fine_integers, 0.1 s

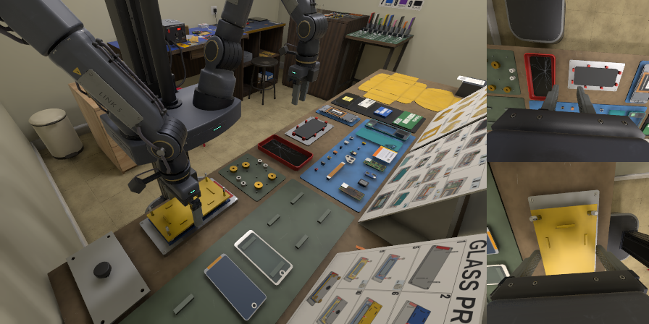R 377 -216 42, 0 0 -100, -100 -2 0, 110. L 349 301 172, 0 0 -100, 1 100 0, 35. Base. Camera 755 -377 533, -54 54 -65, 70 72 1
37669,-21648,4197,22381,-22016,-23,11000,34903,30079,17209,-143,-31388,35,3512,0,0,0

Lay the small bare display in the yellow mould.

37757,-21713,5036,22282,-22110,-31,11000,34898,30077,17214,-142,-31387,26,3513,4,4,0
